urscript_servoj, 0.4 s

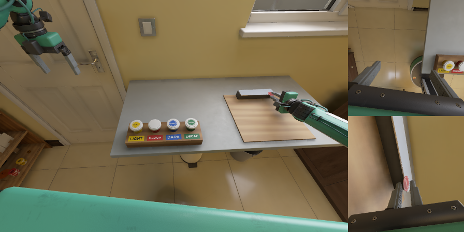R joints 58 63 -76 76 8 -4 -17, 783 -515 60, 93 13 -34, 33 6 94, 17. L joints 115 69 -97 97 -79 105 -151, 544 464 311, 0 0 -100, 0 -100 0, 110. Torso joints 653. Base. Camera 132 7 580, 65 6 -76, 9 -100 0
servoj([1.0097, 1.1036, -1.3333, 1.3225, 0.1386, -0.0766, -0.3015]) # right
rq_move(216) # right
servoj([2.0102, 1.2042, -1.6935, 1.6852, -1.3796, 1.8369, -2.6441]) # left
rq_move(0) # left
set_torso([0.653])
set_base([0.000, 0.000, 0.0000])

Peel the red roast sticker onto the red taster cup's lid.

servoj([1.0134, 1.1019, -1.3383, 1.3204, 0.1406, -0.0768, -0.3013]) # right
rq_move(255) # right
servoj([2.0095, 1.2022, -1.6939, 1.6831, -1.3796, 1.8364, -2.6443]) # left
set_base([0.000, 0.000, 0.0001])
